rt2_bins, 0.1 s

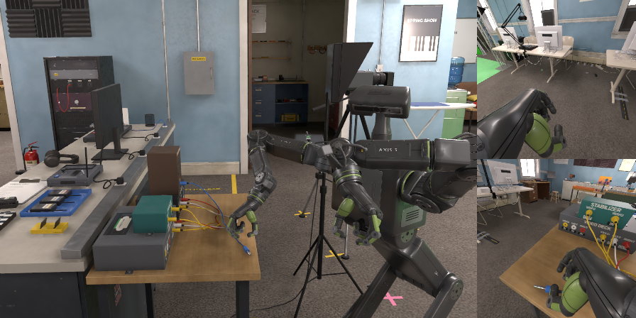R 443 -190 886, 18 47 -86, 94 -34 1, 14, tips 17 27 107, 17 67 108, 7 44 74, -10 40 66, -21 40 59. L 492 330 1106, 51 12 -85, 24 -97 1, 12, tips 17 -27 106, 18 -66 108, 6 -43 74, -10 -40 66, -21 -39 59. Base. Camera 1103 895 1516, -49 -83 -26, -86 51 -1

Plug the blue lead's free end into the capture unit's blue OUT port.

0 128 129 122 128 128 135 218 128 128 128 128 128 128 128 128 128 128 128 128 128 128 128 128 128 128 128 128 128 223 128 128 128 128 128 128 128 128 128 128 128 128 128 128 128 128 128 128
